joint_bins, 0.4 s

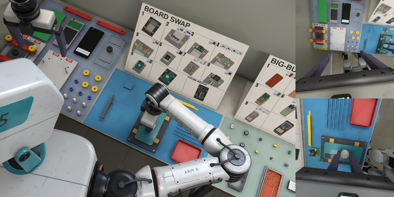R joints 88 68 -97 126 -96 83 -19, 359 -281 886, 0 0 -100, -97 23 0, 34. L joints 131 25 -103 88 127 -97 61, 427 106 1167, 0 0 -100, 0 -100 0, 128. Torso joints 365. Base. Camera -85 -278 2031, 43 2 -90, 20 -98 7

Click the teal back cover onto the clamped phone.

129 129 129 129 129 129 129 110 128 129 128 129 128 128 128 255 129 128 128 128
